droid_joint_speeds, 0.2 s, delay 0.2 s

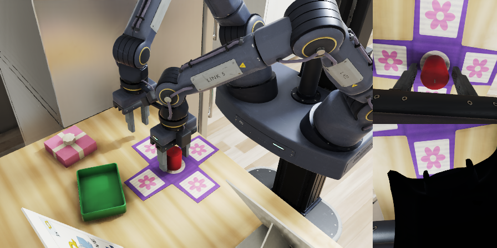R joints -6 29 -6 105 -23 49 -73, 449 -220 49, 0 0 -100, 100 -1 0, 36. L joints -29 54 9 85 -29 57 -35, 452 -71 27, 0 0 -100, -100 0 0, 64. Torso joints 461. Base. Camera 916 457 749, -52 -55 -65, -73 68 1

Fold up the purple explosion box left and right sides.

[0.01, 0.00, 0.00, 0.00, 0.00, 0.00, -0.01, 0.67, 0.34, -0.36, -0.05, 0.44, -0.06, -0.16, -0.26, 0.67, 0.000, 0.000, 0.000, 0.00]
